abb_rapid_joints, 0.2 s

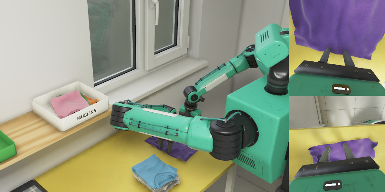R joints 89 33 -120 94 87 -59 -39, 588 -184 796, 0 0 -100, -98 -20 0, 44. L joints 85 20 -115 96 82 -65 -3, 541 47 797, 0 1 -100, -99 -14 -1, 44. Torso joints 650. Base. Camera -458 1077 1907, 65 -58 -49, -67 -75 0
T_ROB_R: MoveAbsJ [89.4,33.0,-120.5,93.8,86.8,-59.3,-39.4], vmax, fine, tool0;
T_ROB_R: g_MoveTo 44.3;
T_ROB_L: MoveAbsJ [85.3,19.6,-114.8,95.5,81.7,-64.9,-3.0], vmax, fine, tool0;
T_ROB_L: g_MoveTo 44.5;
Set_torso [650.5];
Set_base [0.0,0.0,0.0];

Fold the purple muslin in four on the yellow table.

T_ROB_R: MoveAbsJ [89.3,33.0,-120.5,93.7,86.8,-59.2,-39.4], vmax, fine, tool0;
Set_base [-0.1,0.0,0.0];
